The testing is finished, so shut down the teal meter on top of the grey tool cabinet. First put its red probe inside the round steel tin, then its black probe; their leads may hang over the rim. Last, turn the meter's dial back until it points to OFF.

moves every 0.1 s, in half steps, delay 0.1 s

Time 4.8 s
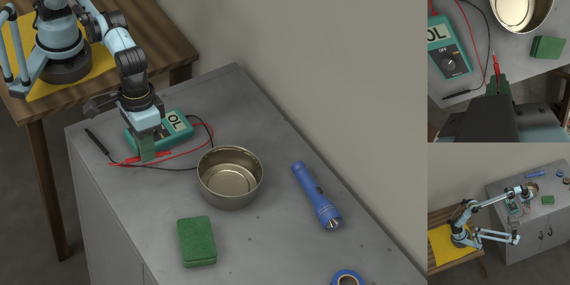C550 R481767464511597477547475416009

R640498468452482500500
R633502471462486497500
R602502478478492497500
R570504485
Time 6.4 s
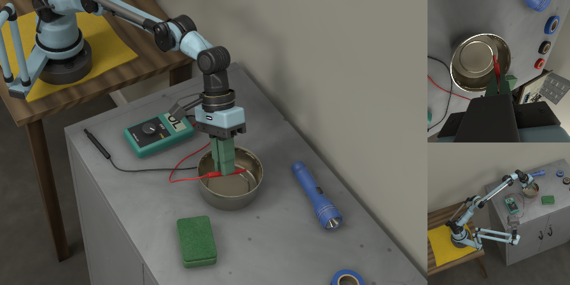C550 R518771458514584448560451437009

R508552504508500501500
R501542502509500493500
R497530500513500484500
R496524498515500478500
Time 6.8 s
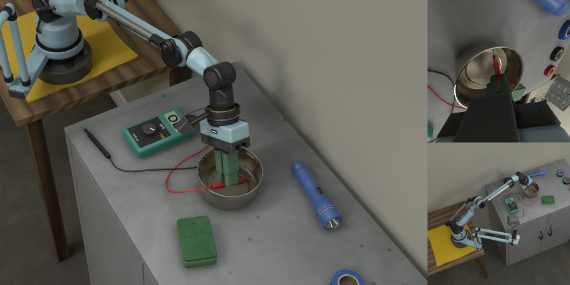C550 R520781459514587452560454434009

R498520497514500479511
R499516498510500484500
hold
hold
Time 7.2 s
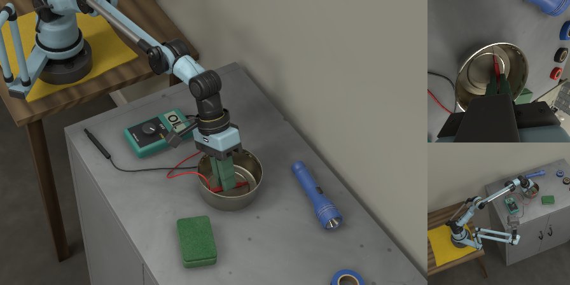C550 R519784459525588459554452431011

hold
hold
hold
R495480507
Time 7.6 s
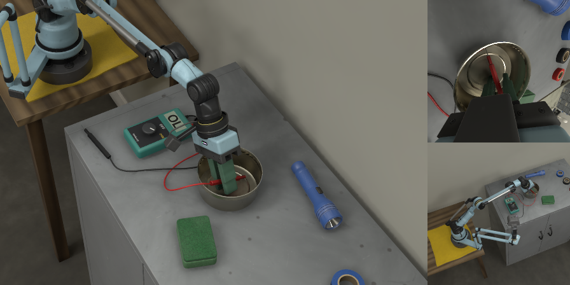C550 R519785458526588460554453430020

R490456516
R484430525500502500500
R479418532501508502512
R467416536508528504500
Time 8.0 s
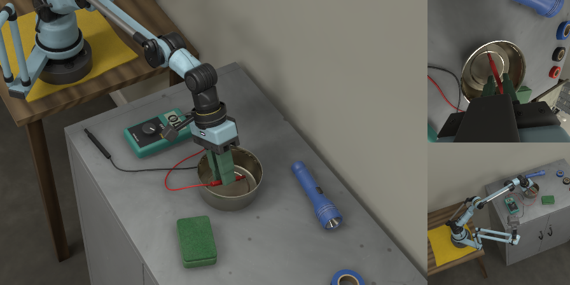C550 R518778461525588460554453430020

R454426539513548507500
R431442542519564508500
R409462543521568507500
R388482542524572504500
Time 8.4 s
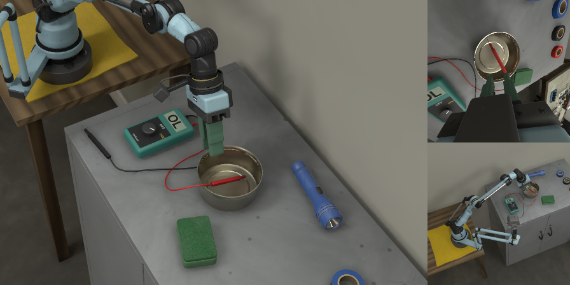C550 R510764468512592462535460415031

R380496541524572501500
R376504539524572499500
R374508541523572497500
R371512540522570493500
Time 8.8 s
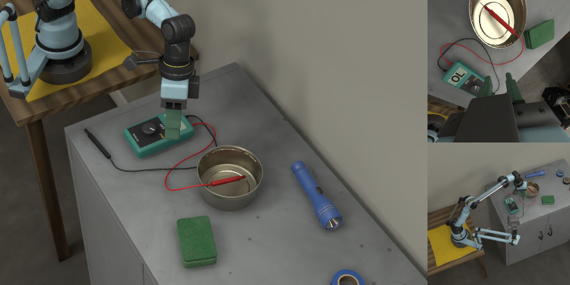C550 R488762476496597474492474404032

R373516542521570491500
R380526539521570488500
R396540533520570487500
R419558526516562488500
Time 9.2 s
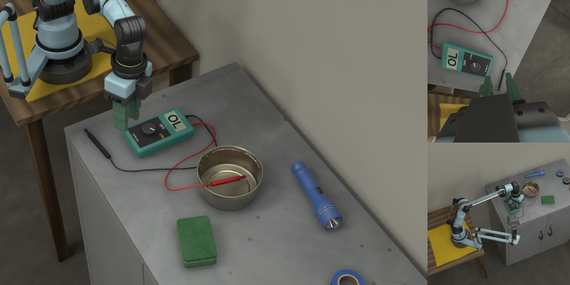C550 R464765484494599490448488415032

R439570520511550489500
R461564513507530492500
R475546507503514498500
R488524504
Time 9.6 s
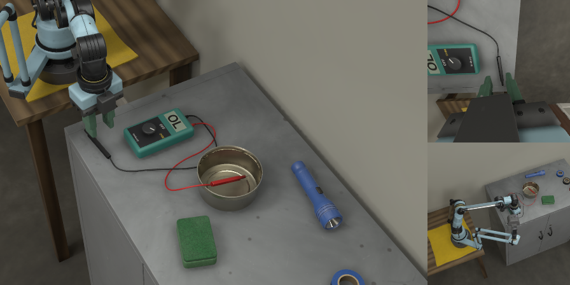C550 R452776488500600499422500437032

R494510502
hold
hold
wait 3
R498522501500500500496
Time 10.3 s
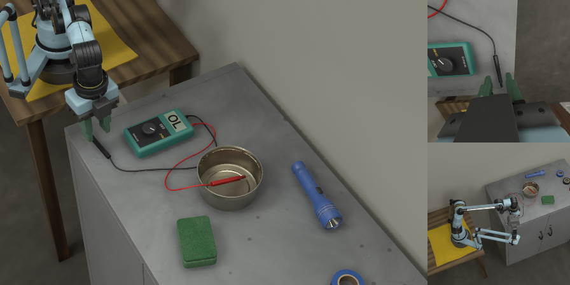C550 R450779489500600500421500438032

R498544501
R497554502
R498548501500500500479
R500530500
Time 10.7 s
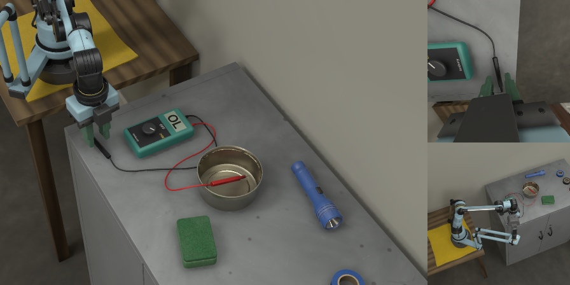C550 R450786489500600500422500438028

R503514498
hold
hold
hold
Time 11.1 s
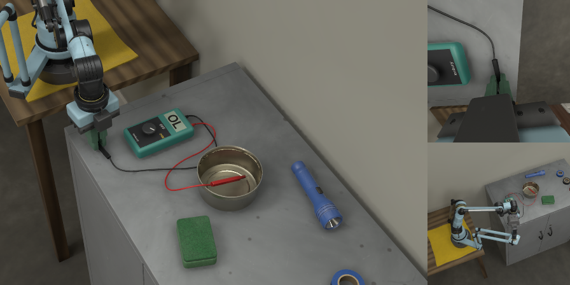C550 R450789489500600500421500438009

R500500500
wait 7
R500500500500500500506
hold
hold
hold
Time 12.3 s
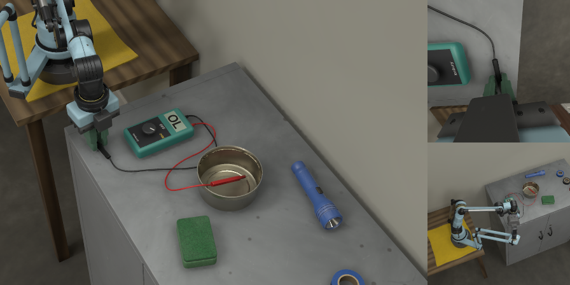C550 R450789489500600500421500438015

R500500500500500500492
hold
hold
hold
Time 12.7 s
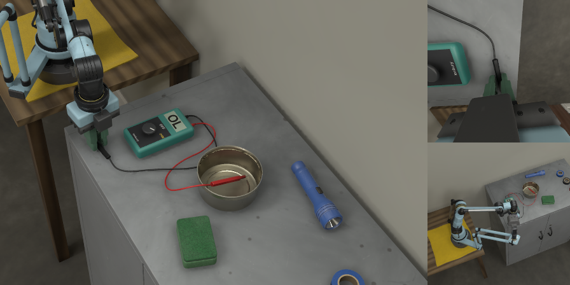C550 R450789489500600500421500438010

hold
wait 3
R511482494499498498500
R524460486497494500500
R540428476489480499500
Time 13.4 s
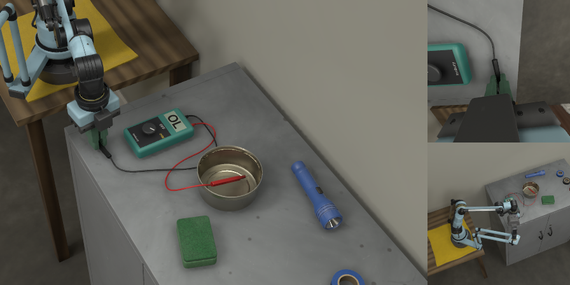C550 R451787488500600500422500438009

R552408472479464499500
R569400471469448496500
R586406470465440494500
R606422470464436490500
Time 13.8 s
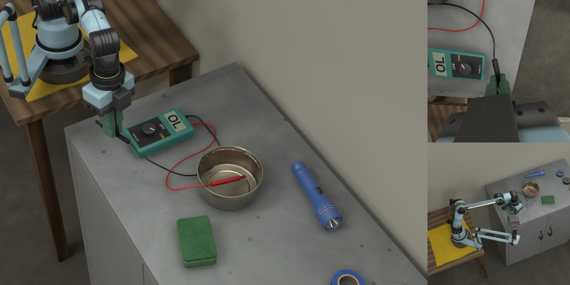C550 R462770483503599486440491421009

R620436469466436486500
R635452470469438484500
R642464470471440482500
R646476472474440480500
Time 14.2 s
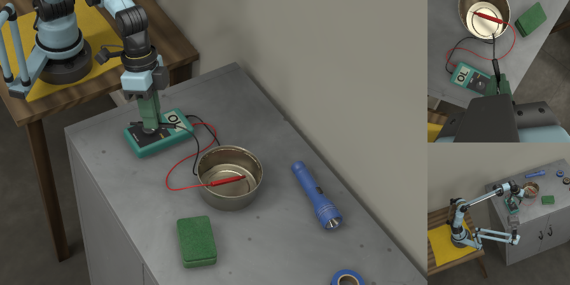C550 R484759477520593470474476407009

R649484472475438479500
R648490475477436477500
R643496474479436476500
R615520475491446482500
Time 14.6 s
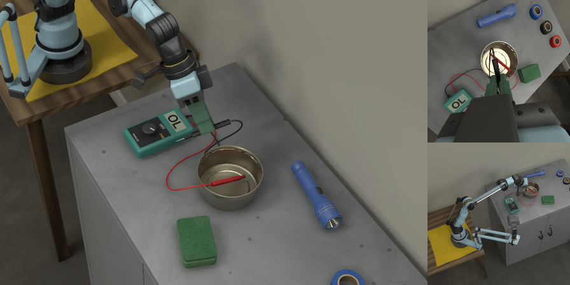C550 R512756472544585469508463408009

R577546475500460490500
R536554481507476499500
R509548488508490504500
R496528495507498505500
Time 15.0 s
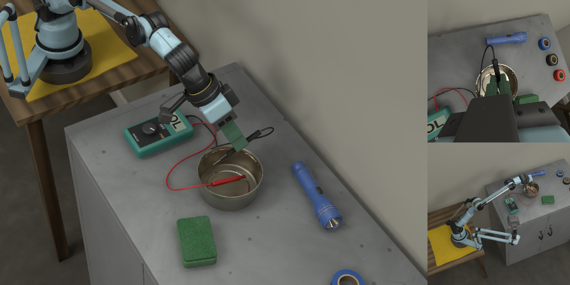C550 R525763468554582481528462412009

R496514498
hold
hold
hold
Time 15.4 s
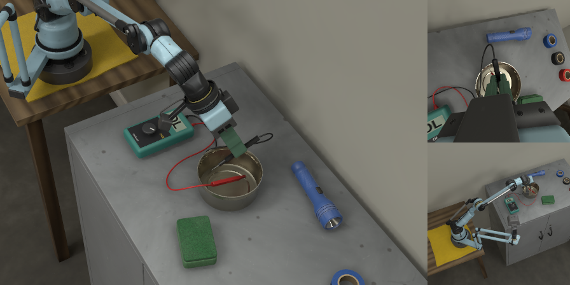C550 R524766468553583483528464411009

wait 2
R508486514499500498500
R519468528498500497500
R533446548495500494500
R536436558494500492500
R538434567494500492500
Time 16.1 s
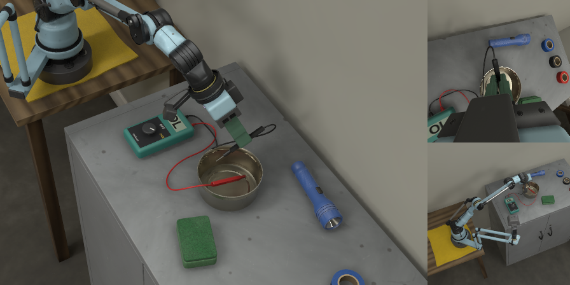C550 R527762471554582482528463412009

R530450563495500494500
R503500539500500500500
R475550507507500505500
R458576472509500508500
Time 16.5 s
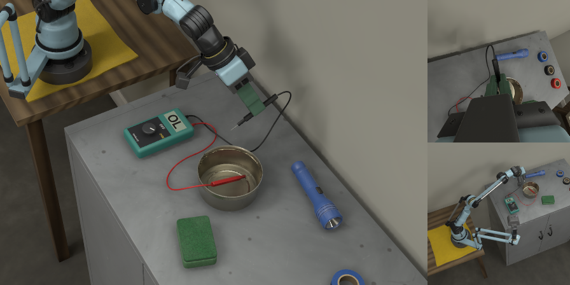C550 R533752484557579479526458413009

R460570450506500508500
R471550428505500506500
R480536419504500505500
R480540436506500508500
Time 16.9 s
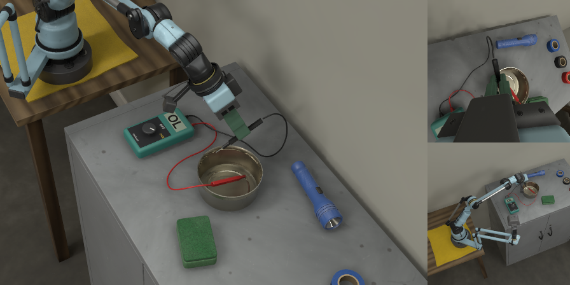C550 R526765476553583483528463411009

R477556462507500509500
R479558483510500510500
R484546492509500508500
R490526497
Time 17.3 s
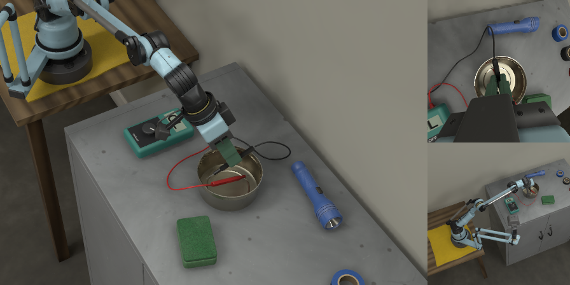C550 R522774467549586487530469410009

hold
hold
R500500500
hold
R501508502498498501500
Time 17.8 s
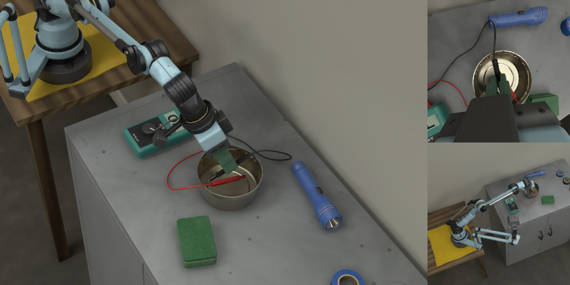C550 R521777466547588489530472409009

R500524503498498504500
R498534504496498511500
R500534503492500516500
R501528502490500520500
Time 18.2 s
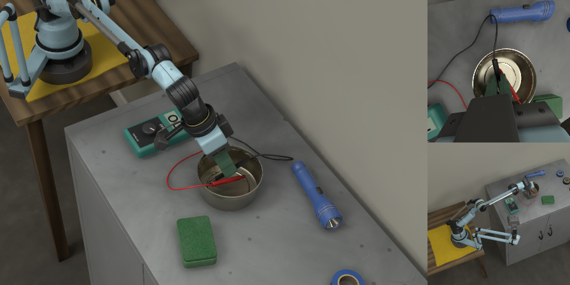C550 R520781467544589488532472410009

R502524503490500523500
R501518502490500520509
hold
hold
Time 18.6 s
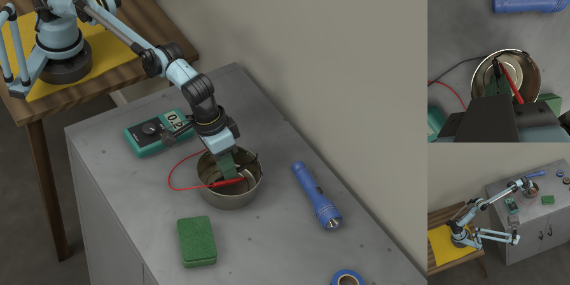C550 R521784467533593482536471411009

hold
hold
R500504500
hold
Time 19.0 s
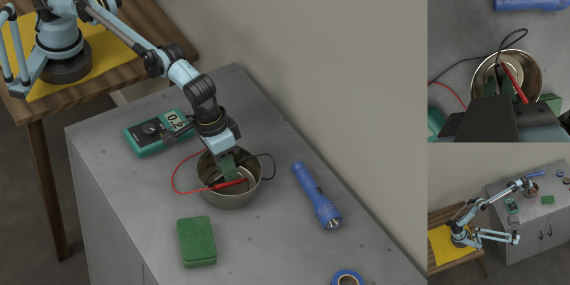C550 R521785467531593482536470412018

hold
hold
hold
R498496501
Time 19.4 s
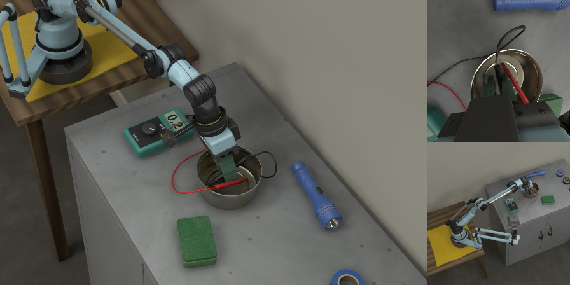C550 R521786467531593482536471412018

R494478505
R488454507
R480428510496500498500
R474414515496500498528
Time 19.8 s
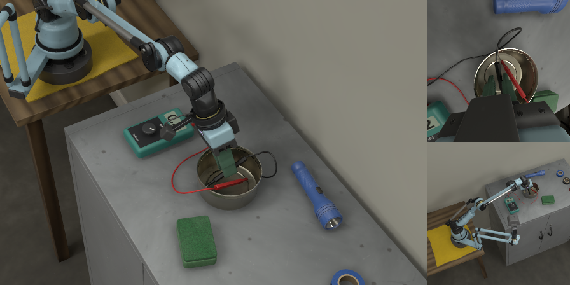C550 R519780468531593482536471412018

R460414524498500504500
R445422533504502512500
R420444548512502521500
R399466559519502528500
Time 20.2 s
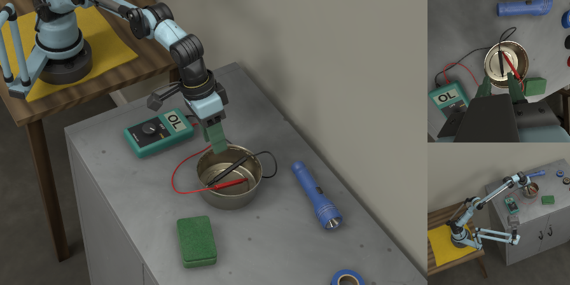C550 R513766472529594481537471412038

R384488569521500529500
R379504573519500528500
R385526568518498526500
R402540560517498525500
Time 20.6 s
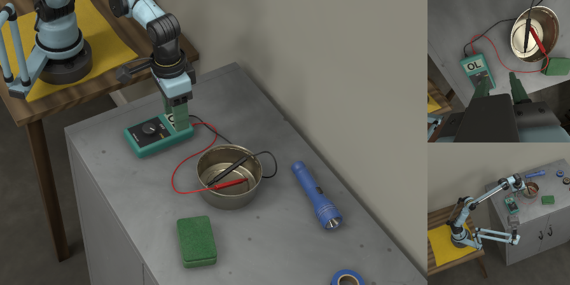C550 R490762486510599493540490409046

R434544539511498517500
R462538523506500511500
R485526510
R494514505
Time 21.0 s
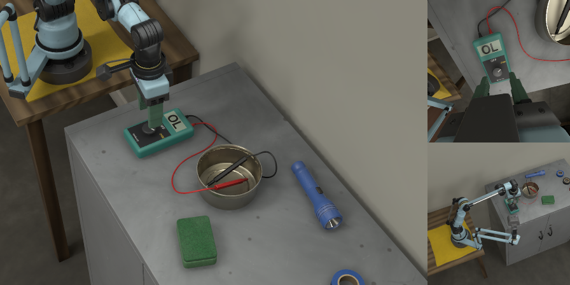C550 R478770493500600500541500409046

hold
hold
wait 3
R500522500
R500542500
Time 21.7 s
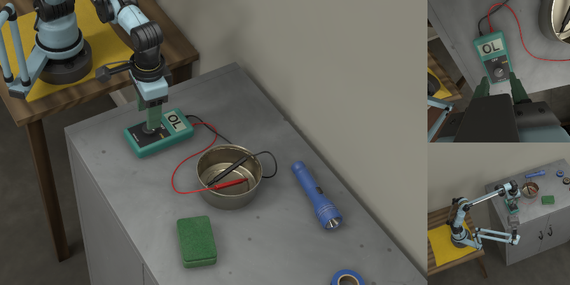C550 R478771493500600500541500409046

R501552502
R503546500500498500479
R503534500
R500518500
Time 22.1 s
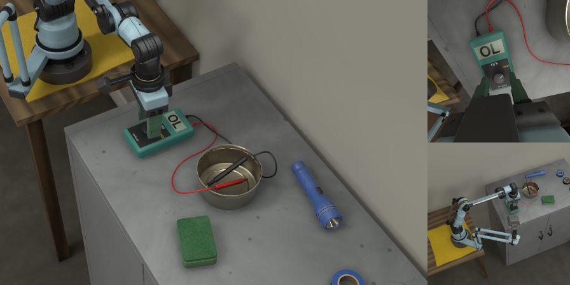C550 R478779493500600500541500409046

R500508500
hold
hold
hold
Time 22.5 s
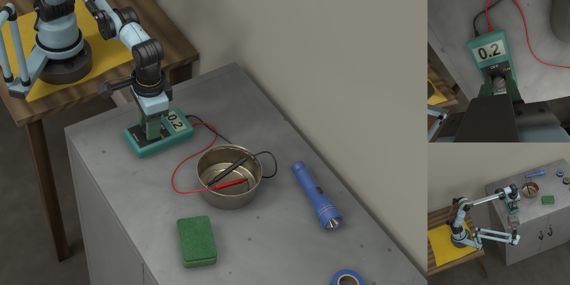C550 R478782493500600500542500409029

R500500500500500500495
hold
hold
R500500500500486500500
R500500500500466500500
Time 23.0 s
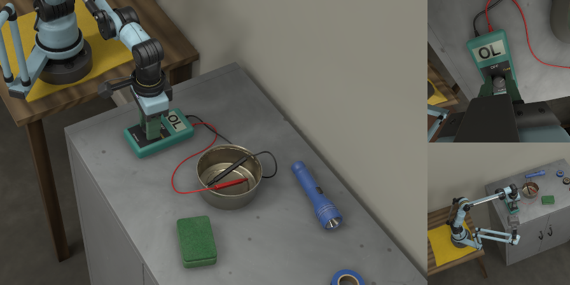C550 R478782493500600500542500409029

R500500500500440500500
R500500500500420500500
R500500500500406500500
R500500500500400500500
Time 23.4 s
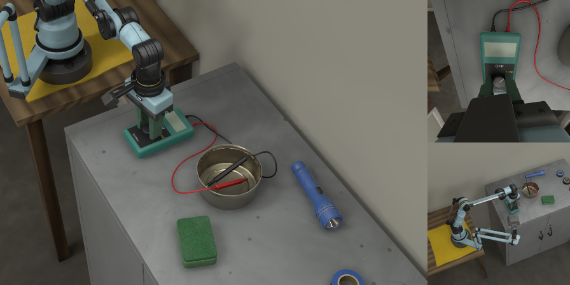C550 R478782493500600500575500433029

R500500500500408500500
R500500500500424500500
R500500500500448500500
R500500500500470500500
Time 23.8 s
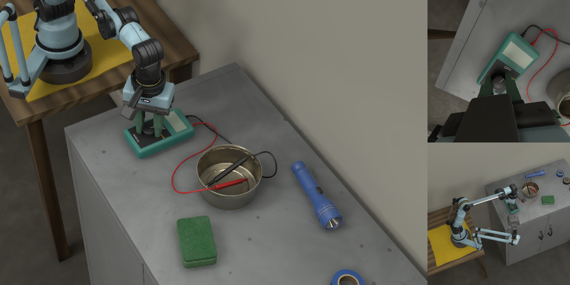C550 R478782493500600500598500479029

R502500499500486500500
hold
hold
hold
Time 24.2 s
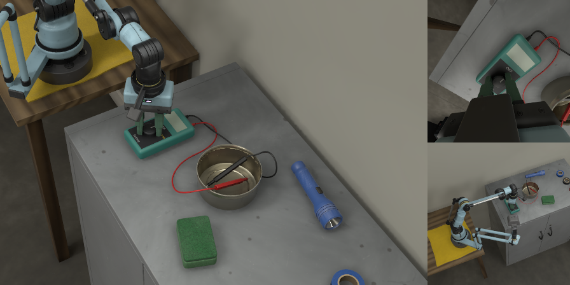C550 R478782493500600500600500493029

R500500500500500500513
hold
hold
hold
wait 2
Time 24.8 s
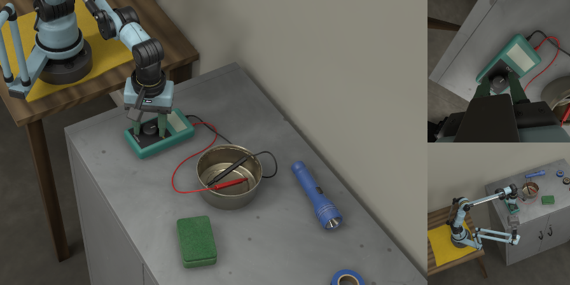C550 R478782493500600500600500493042

R498490501500500500522
R498472501
R498448504
R495428509
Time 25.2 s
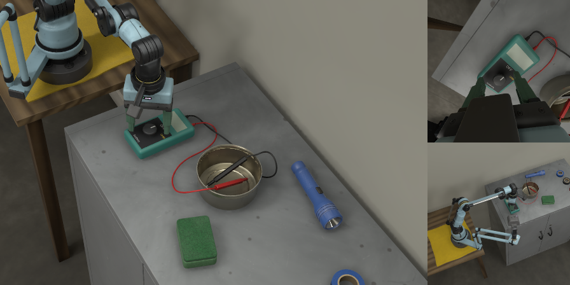C550 R478778493500600500600500493064

R490414516
R485412522
R485424522
R486442518
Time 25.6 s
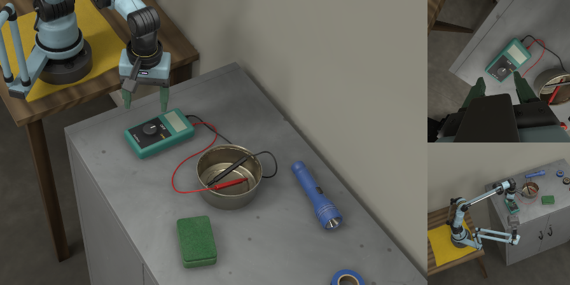C550 R476763496500600500600500493064

R493466511
hold
hold
R500500500
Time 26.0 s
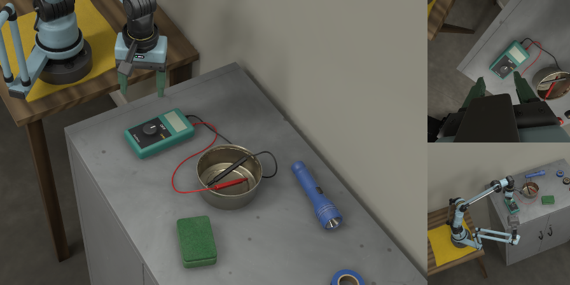C550 R475757498500600500600500493064

hold
hold
hold
hold
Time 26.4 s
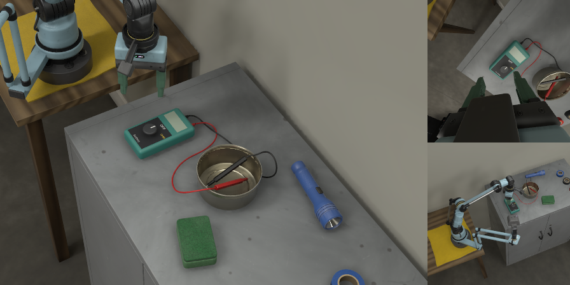C550 R475756498500600500600500493064

hold
hold
hold
hold
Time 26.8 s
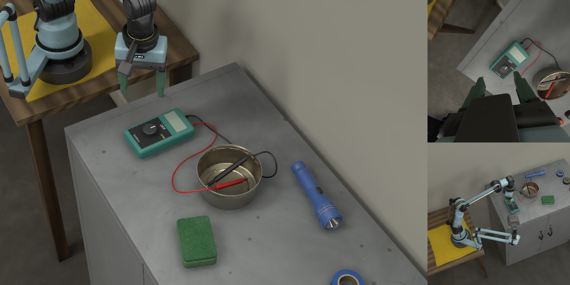C550 R475757498500600500600500493064

done
